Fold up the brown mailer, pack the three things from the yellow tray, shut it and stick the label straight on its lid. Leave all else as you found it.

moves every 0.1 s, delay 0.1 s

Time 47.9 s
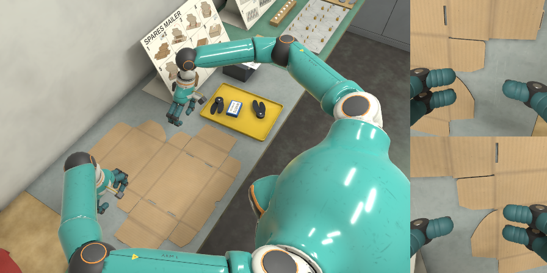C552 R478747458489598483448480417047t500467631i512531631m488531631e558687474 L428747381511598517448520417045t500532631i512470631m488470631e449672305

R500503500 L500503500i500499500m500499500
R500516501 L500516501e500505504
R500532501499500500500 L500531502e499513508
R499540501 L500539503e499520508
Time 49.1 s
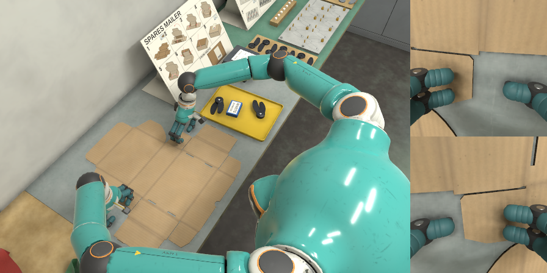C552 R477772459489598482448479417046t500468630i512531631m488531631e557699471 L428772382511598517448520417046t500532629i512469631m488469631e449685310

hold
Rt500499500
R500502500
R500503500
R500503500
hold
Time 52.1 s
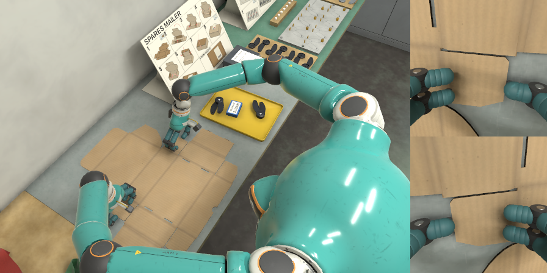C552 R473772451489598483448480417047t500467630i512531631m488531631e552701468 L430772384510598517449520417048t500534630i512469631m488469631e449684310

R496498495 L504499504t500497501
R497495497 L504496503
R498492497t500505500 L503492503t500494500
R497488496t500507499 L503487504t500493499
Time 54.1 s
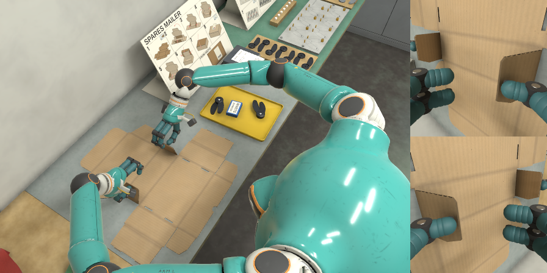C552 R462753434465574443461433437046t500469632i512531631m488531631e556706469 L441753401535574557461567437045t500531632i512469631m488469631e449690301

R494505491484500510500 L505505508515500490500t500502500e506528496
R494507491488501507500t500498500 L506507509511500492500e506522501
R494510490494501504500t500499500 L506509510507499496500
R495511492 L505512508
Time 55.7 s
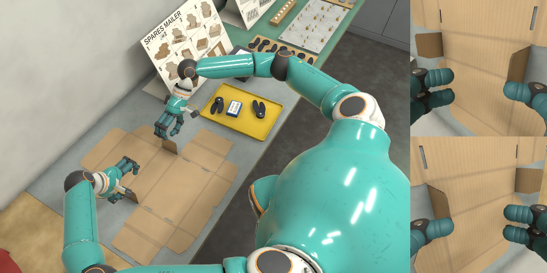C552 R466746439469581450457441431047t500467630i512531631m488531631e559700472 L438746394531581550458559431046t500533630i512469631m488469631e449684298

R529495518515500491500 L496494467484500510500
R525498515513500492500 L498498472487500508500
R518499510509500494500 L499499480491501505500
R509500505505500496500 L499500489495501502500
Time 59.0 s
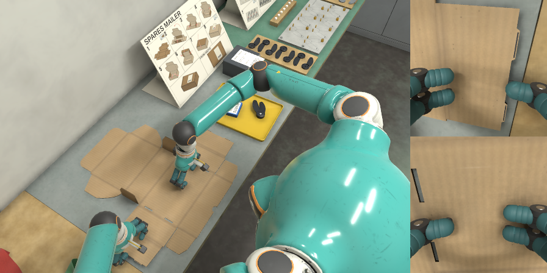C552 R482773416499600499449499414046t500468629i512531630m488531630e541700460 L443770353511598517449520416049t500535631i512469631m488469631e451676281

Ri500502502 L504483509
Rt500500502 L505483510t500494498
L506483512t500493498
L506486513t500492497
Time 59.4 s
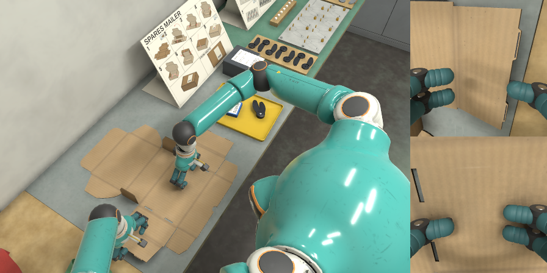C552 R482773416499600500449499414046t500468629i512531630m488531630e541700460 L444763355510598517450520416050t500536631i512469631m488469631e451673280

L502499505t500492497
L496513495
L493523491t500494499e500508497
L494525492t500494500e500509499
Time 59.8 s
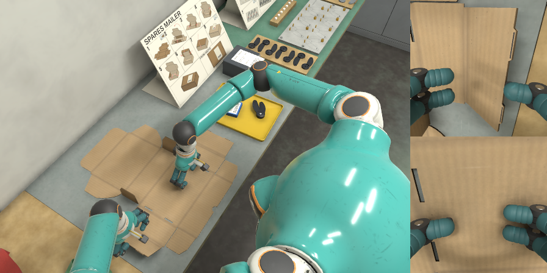C552 R482773416499600499449499414046t500468629i512531631m488531631e541700460 L444762355510598517449520416046t500532628i512469631m488469631e451673280

L495523493t500495501e500510499
Rm500503502 L496519494
L497512497
L499506501t500499501
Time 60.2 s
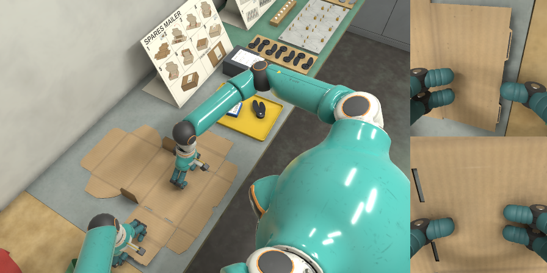C552 R482773416499600499449499414046t500468630i512531631m488531631e541700460 L442771352511598517449520416042t500529629i512469631m488469631e451677280

Rm500503501 L502501505t500502501
L504500507
L503497507t500502500
Ri500502501 L502493505t500501500
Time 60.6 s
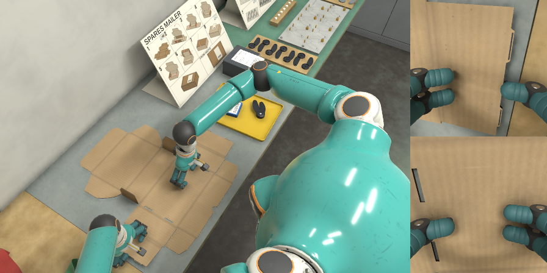C552 R482773416499600499449499414046t500468630i512531631m488531631e541700460 L443772352510598517449520416045t500531630i512469631m488469631e451677281

L502487505
L502484504t500498500
L501482504
Rt500499501 L502480505
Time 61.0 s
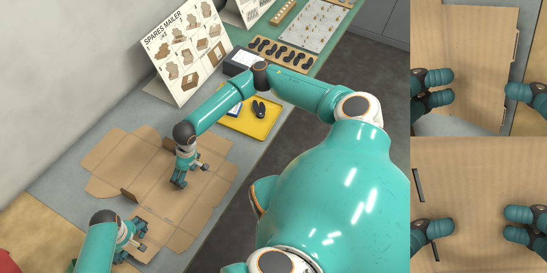C552 R482773417499600500449499414046t500468629i512531631m488531631e541700460 L443768354511598517449520416048t500534630i512469631m488469631e451675280

Rt500499502 L503479507
L503480508
Rt500498502 L505480510t500497500e500488504
R500507500 L506479512
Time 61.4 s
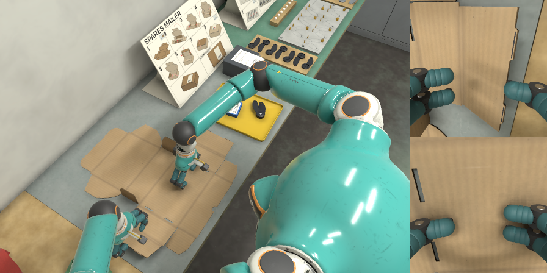C552 R482773417499600500449499414046t500468629i512531630m488531630e541700460 L445759356511598517449520416047t500533630i512469631m488469631e452671280

L508478515
Rt500499502 L509477517t500498500
Rm500502502 L512477522
L515478527
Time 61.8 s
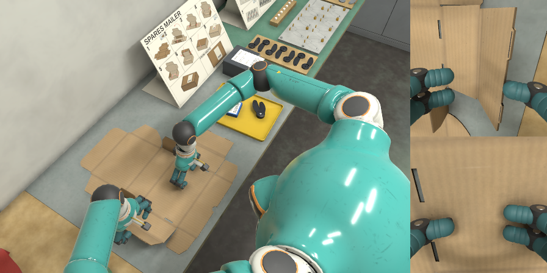C552 R482773416499600500448499414046t500468629i512531630m488531630e541700460 L448749362511598517449520416046t500532631i512469631m488469631e451667283

L519481533t500499500e497491527
Ri500503502 L523484539e497492534
L525491543e497497540
R500507500500500499500t500500502 L523496538e499499537
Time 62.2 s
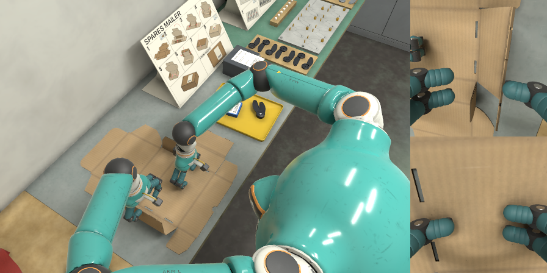C552 R482773416499600500449499414046t500468629i512531630m488531630e541700460 L456740375510598517449520416046t500532631i512469631m488469631e450663294

L503498507e500498505
Rm500503502 L481498473e502496471
L473504457
L475508460t500500501
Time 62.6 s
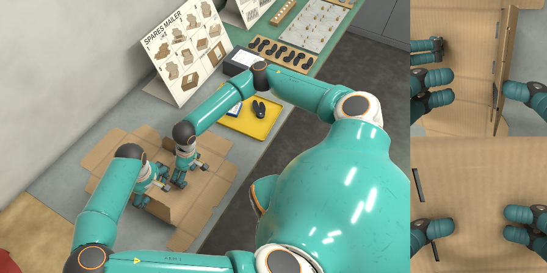C552 R482773417500600500449499414046t500468630i512531631m488531631e541700460 L458739379510598517449520416046t500532631i512469631m488469631e450662297

L480510468t500501500
L484507476t500501499
L490504487
L496502496t500500499
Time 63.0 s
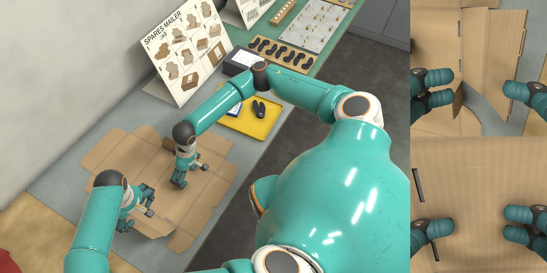C552 R482773416500600500449500414046t500468630i512531631m488531631e541700460 L450742364511598518449521416046t500532631i512469631m488469631e452664283

Lt500500499
hold
hold
hold
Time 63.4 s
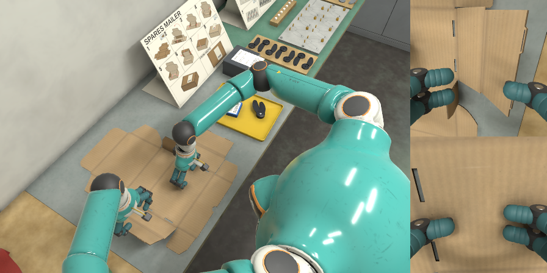C552 R482773416500600500449500414046t500468630i512531631m488531631e541700460 L449742363511598517449520416046t500533630i512469631m488469631e452664283

hold
L498501501
hold
Rt500500502
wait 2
R505491507493500504500 L510501518497500502500
R510475516487500507500 L521502536494500504500e493496546
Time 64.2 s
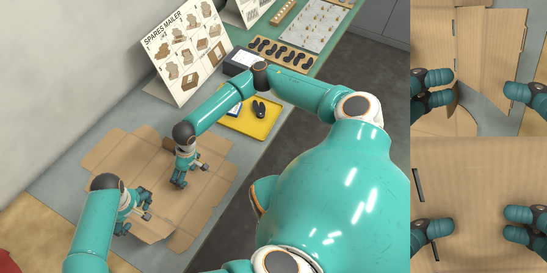C552 R482773416500600500449500414046t500468630i512531631m488531631e541700459 L449742363511598517449520416046t500533630i512469631m488469631e452664283

R516470529487500508500t500500499i500500499m500499499e544484534 L527501545492500505500e495494558
R521476536490500506500i500498498 L527501543492500505500e500497559
R525486541m500498499 L527505541493500504500e504500559
R526496543m500499499 L524512537494500503500e507504556
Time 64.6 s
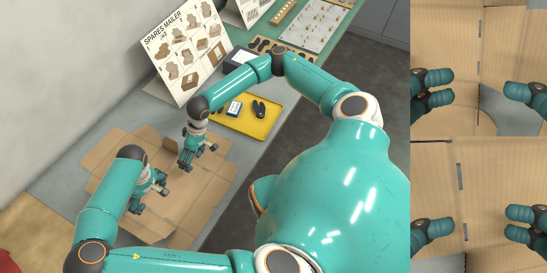C552 R488763427489598483450480416048t500468630i512533631m488533631e558695473 L458743380504600507448508415046t500533630i512469631m488469631e450663305

R527501545 L517527525495500502500
R526500545 L508539513498500502500
R526505543 L503548503
R524510538 L501547500
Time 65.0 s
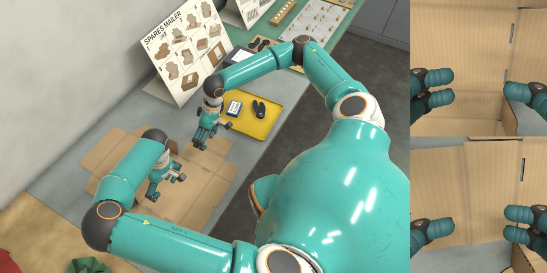C552 R499761446489598482450479416047t500468630i512532630m488532630e575690479 L465753391500600499448500414046t500533630i512469631m488469631e452668323

R515518524 L501539500
R505524509 L501529500e501515506
R500523501 L500524499
R500519499500500500500 L500520500
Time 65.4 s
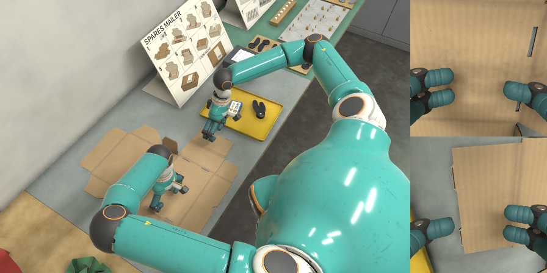C552 R506768457489598482450479416047t500468630i512532630m488531630e583692481 L465770391500600500448500414046t500533630i512469631m488469631e452678326

R500510499 L500512500
hold
Rt500499500
hold
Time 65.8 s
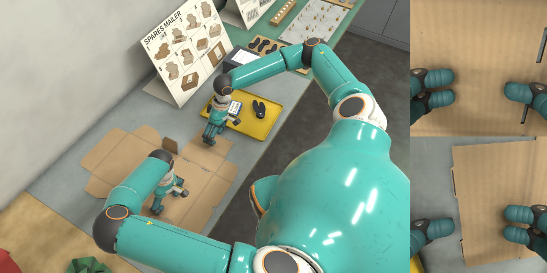C552 R506772457489598482450479416046t500468629i512532630m488531630e582694480 L465773391499600501448500415046t500533628i512470630m488470630e453680327

Lt500499502i500498502m500498502
R498502497
R497501495
R496501493 Lt500499502
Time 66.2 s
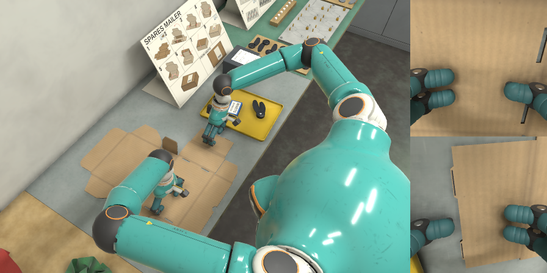C552 R506773456489598483450480416047t500468629i512532630m488531630e582694480 L465773391499600500448500415046t500533628i512470630m488470630e453680327

R496500493 Lm500497502
R496498495t500500501 Lt500499503i500497503
R497496497t500500501 Lm500497503
R498492498t500501501 Lt500499503
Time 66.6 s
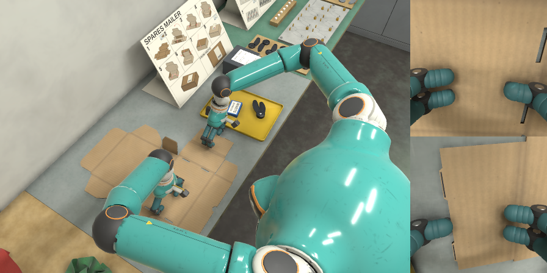C552 R505772454490598483450480416049t500466629i512532630m488531630e581695480 L465773391499600500448500415046t500533629i512469630m488469630e453680327

R497488498t500502500
R496486496t500503500
R495485495t500504499 Lt500499502m500497502
R495484493t500505499
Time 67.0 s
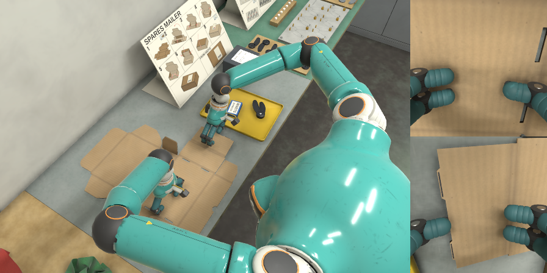C552 R504768454489598482449479416051t500464631i512532630m488531630e581693480 L465773391499600500448500415046t500532630i512469630m488469631e453680327

R494483491t500506498e495490500 Li500497502
R492483489t500507498
R492487489t500508498 Lm500496502
R497500496t500508498 Li500496502
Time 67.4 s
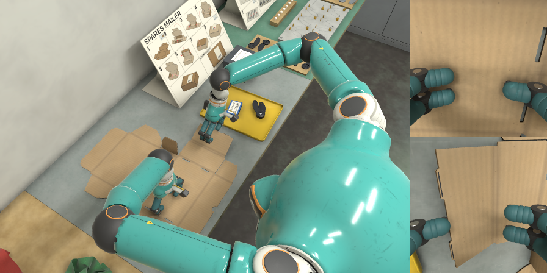C552 R503761451489598483449480416051t500464631i512532630m488531630e579689480 L465773391499600500448500415046t500532630i512469631m488469631e453680327

R503514506t500508498
R505523510t500507499 Lt500500502
R505526509
R503524508t500506500
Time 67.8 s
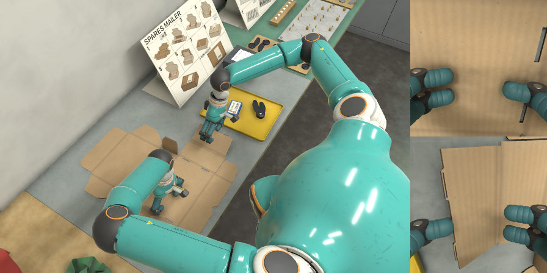C552 R504765453490598483449480416047t500468629i512532630m488532630e580691480 L465773391499600500448500415046t500532630i512469630m488469631e453680327

R503519506
R501512503t500503500
R499506500t500501501
R496502496t500499501
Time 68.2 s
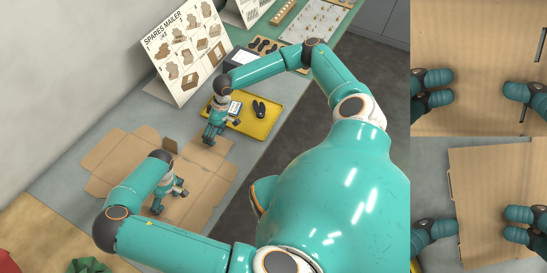C552 R506772456489598482450479416042t500472629i512532630m488532630e582694480 L465773391499600500448500415046t500532630i512469630m488469631e453680327

R495500494t500498501 Lt500501501
R495497494t500498501
R496494495
R497488496 Lt500501502i500496503
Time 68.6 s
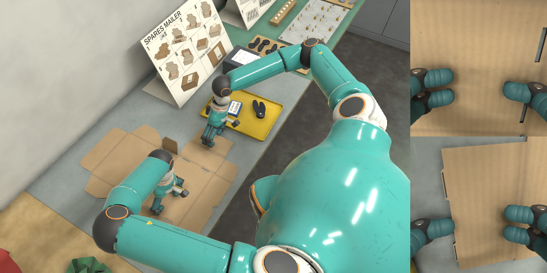C552 R505772455489598482449480416047t500467631i512532630m488532630e581694480 L465773391499600500448500415046t500532629i512469630m488469630e453680327

R497484497
R496481496
R496481495
R495480494t500504499 Lm500495502
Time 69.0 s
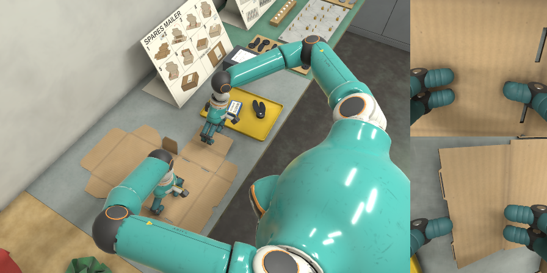C552 R504766453489598482450479416049t500466631i512532630m488532630e581692480 L465773391499600501448500415046t500532629i512469630m488469630e453680327

R495480493e495488501
R494480491 Li500495503
R492479489t500503500
R490478486
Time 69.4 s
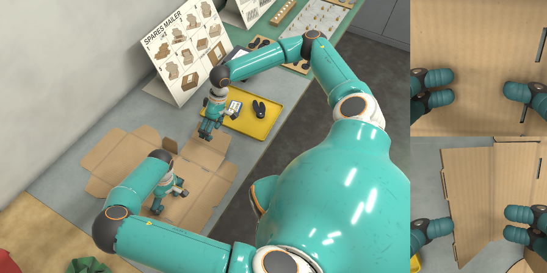C552 R503757450489598482450479416047t500467631i512532630m488532630e579687481 L465773391500600500448500415046t500532629i512469630m488469630e453680327

R488476483 Lm500495503
R486476479
R483477474
R479480468t500501500
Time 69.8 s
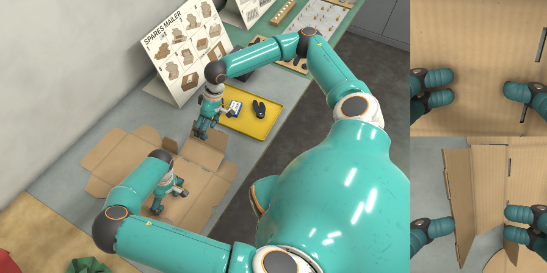C552 R498747443489598482450479416047t500468631i512532630m488532630e574684480 L465773391499600501448500415046t500532629i512469630m488469631e453680327

R476484462
R474490458
R477495462e465499484
R495497494e494496497
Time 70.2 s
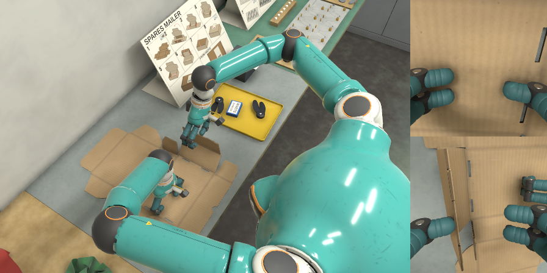C552 R489740428489598482450479416046t500468631i512532630m488532630e560683475 L465773391500600501448500415046t500532629i512469631m488469631e453680327

R515499529t500499500e526495512 Li500494503
R525505544e539498517 Lt500501502
R524509541e537499513
R519509533 Lm500496502
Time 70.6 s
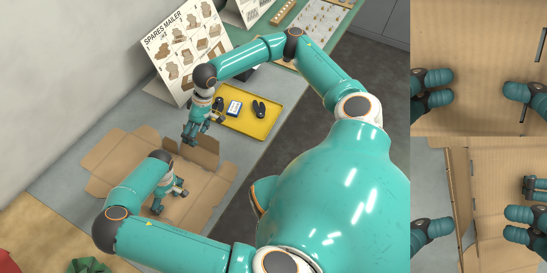C552 R492740434489598482450479416047t500468631i512532630m488532630e565682477 L465773391500600501448500414046t500532630i512469631m488469631e452680327

R513506525t500500499
R507505514t500500498
R502502506
hold
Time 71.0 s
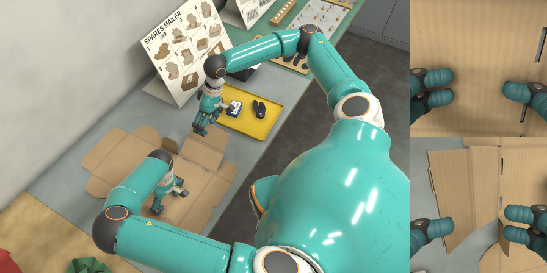C552 R499742444489598482450479416047t500468630i512532630m488532630e575682480 L465773391500600501448500415046t500532630i512469631m488468631e453680327

Lt500500502i500494502
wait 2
R499501501
R498502501
Lt500501502
R499501501
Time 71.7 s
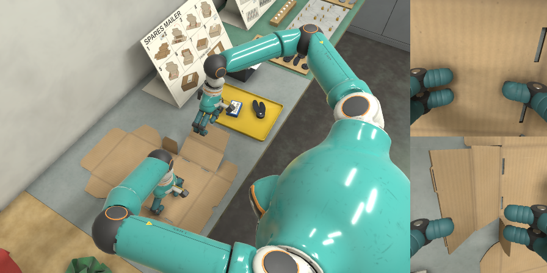C552 R499742444489598482450479416047t500467629i512532630m488532630e575682480 L465773391499600501448500414046t500531630i512468631m488468631e453680327

Li500495502m500497502
hold
R507501495 L508501496503500497500
R519503484 L522488489508500494500
R529504476 L533476480511500492500i500500501m500500499
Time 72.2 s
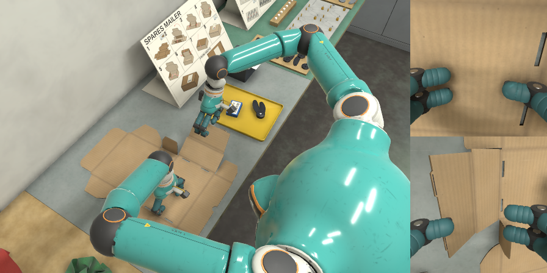C552 R501743443489598482450479416047t500467629i512532630m488532630e576682480 L468772390502600504448504415049t500532630i512465632m488466632e452680325

R532503473 L535471475511500493500t500500499i500504499m500502499e492483459
R531506473 L533479468508500495500i500504498m500503498e495485463
R530512475 L528487462i500503498m500502499
R522520479 L513493458t500500499
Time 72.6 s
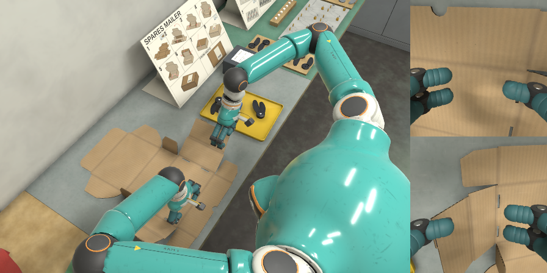C552 R514745432489598482450479416047t500467629i512532630m488532630e583681481 L482762379510598518449520416047t500532630i512467631m488468631e449674309

R512531487 L492498457
R503539492e495519498 L477504458
R499542496 L472509460
R499537497 L478515470
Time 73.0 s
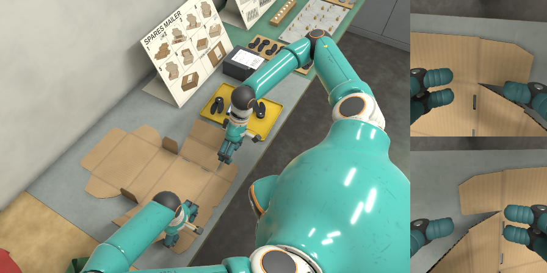C552 R518759426489598482450479416047t500467629i512532630m488532630e583687481 L478762361511598518449521416047t500532629i512468630m488468631e449671291

R500530498 L490522486
R500522500 L498524497e498511505
R500519501 L500521501
R500513500 L500514501
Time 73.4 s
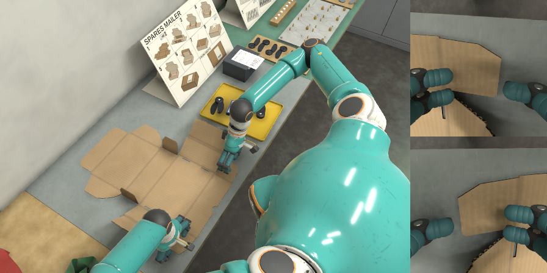C552 R518770426489598482450479416047t500467629i512532630m488532630e582695480 L474770355511598518449521416047t500532629i512468630m488468631e450673284

R500507499
hold
Rt500500501 L500502500
Lt500501501
R499502498 L501502501
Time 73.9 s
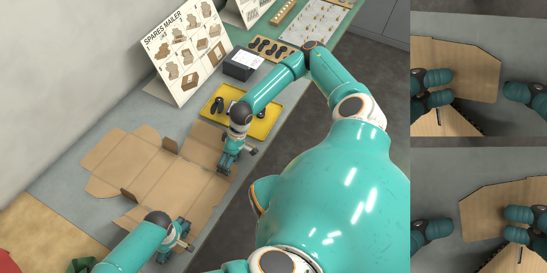C552 R518773426489598482450479416047t500468629i512532630m488532630e582697480 L474773355511598517449520416046t500532629i512468630m488468631e450675285

R497501496 L503501504
R496501494 L504501506
R495501492 L505501508
R496499492t500501502 L505500508
